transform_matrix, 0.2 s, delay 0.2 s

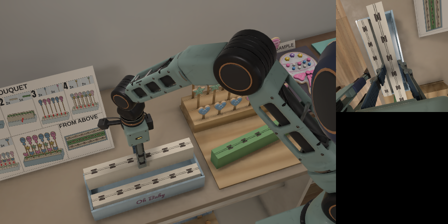R 442 361 137, 1 -1 -100, 100 1 1, 39. Base. Camera -210 452 1095, 62 -18 -76, -32 -95 -3
matrix: -0.008 1.000 0.006 0.442 1.000 0.008 -0.006 0.361 -0.006 0.006 -1.000 0.137; gripper: 0.039
base: 0.000 0.000 0.000

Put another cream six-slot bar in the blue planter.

matrix: 0.001 1.000 0.005 0.458 1.000 -0.001 -0.006 0.360 -0.006 0.005 -1.000 0.105; gripper: 0.029
